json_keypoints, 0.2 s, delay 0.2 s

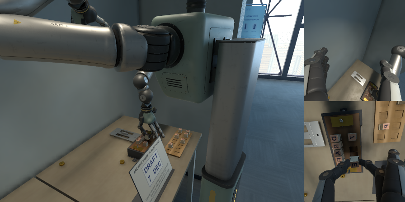R 308 -8 895, 0 0 -100, -98 -20 0, 15, tips 0 -17 144, 23 88 141, 0 16 146, -23 79 145. L 491 136 1458, 67 -60 -43, -67 -74 -1, 126, tips 0 76 145, 23 -74 147, 0 -74 147, -23 -74 147. Base. Camera -237 598 1423, 59 -71 -37, -77 -63 -3
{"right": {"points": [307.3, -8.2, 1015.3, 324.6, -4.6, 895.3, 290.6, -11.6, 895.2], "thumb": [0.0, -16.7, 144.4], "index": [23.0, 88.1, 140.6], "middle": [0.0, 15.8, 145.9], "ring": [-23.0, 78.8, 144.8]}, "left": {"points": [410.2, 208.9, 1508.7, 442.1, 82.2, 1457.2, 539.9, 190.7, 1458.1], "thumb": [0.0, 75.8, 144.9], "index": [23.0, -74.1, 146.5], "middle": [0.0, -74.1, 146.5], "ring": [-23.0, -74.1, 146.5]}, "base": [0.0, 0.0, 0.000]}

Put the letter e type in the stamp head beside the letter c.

{"right": {"points": [308.0, -8.7, 1010.5, 318.5, -5.6, 890.6, 298.7, -9.5, 890.5], "thumb": [0.0, -7.2, 140.7], "index": [23.0, 88.2, 140.9], "middle": [0.0, 0.8, 139.9], "ring": [-23.0, 78.1, 145.1]}, "left": {"points": [410.3, 209.1, 1508.6, 442.3, 82.5, 1457.0, 540.1, 191.0, 1458.0]}}
